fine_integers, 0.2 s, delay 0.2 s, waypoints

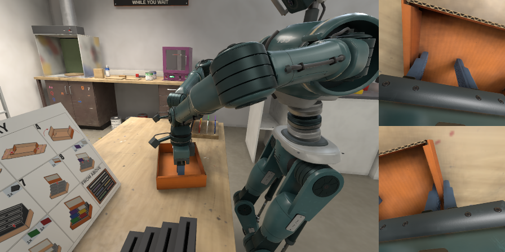R 454 -16 20, 0 -1 -100, 17 -99 1, 8. L 424 160 15, 0 0 -100, 17 -99 0, 54. Base. Camera 372 702 399, 4 -93 -36, -100 -5 2
45415,-1606,2041,31237,2613,-56,821,42362,16028,1481,-31303,-2631,-9,5404,0,0,0

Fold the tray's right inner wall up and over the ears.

45503,-1559,341,31269,2590,-57,703,42408,16035,686,-31373,-2621,120,5404,-1,23,11
